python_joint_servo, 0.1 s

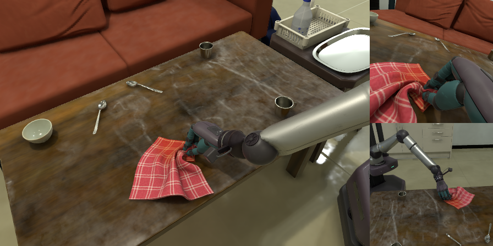R joints -17 62 -6 65 98 -35 -43, 810 75 20, 49 2 -87, 59 -74 32, 0, tips 17 36 125, 21 51 126, 5 49 126, -12 48 119, -27 49 109. Torso joints 233. Camera 691 524 639, 18 -65 -74, -98 -21 -5
arm.servo_j([-0.302, 1.075, -0.098, 1.135, 1.707, -0.603, -0.743])
arm.gripper.move(0.000)
arm.move_thumb(0.017, 0.036, 0.125)
arm.move_index(0.021, 0.051, 0.126)
arm.move_middle(0.005, 0.049, 0.126)
arm.move_ring(-0.012, 0.048, 0.119)
arm.move_little(-0.027, 0.049, 0.109)
torso.move(0.233)

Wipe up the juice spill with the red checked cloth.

arm.servo_j([-0.233, 1.185, -0.043, 0.926, 1.755, -0.582, -0.896])
arm.move_thumb(0.019, 0.068, 0.110)
arm.move_index(0.019, 0.031, 0.117)
arm.move_middle(0.005, 0.041, 0.121)
arm.move_ring(-0.012, 0.049, 0.120)
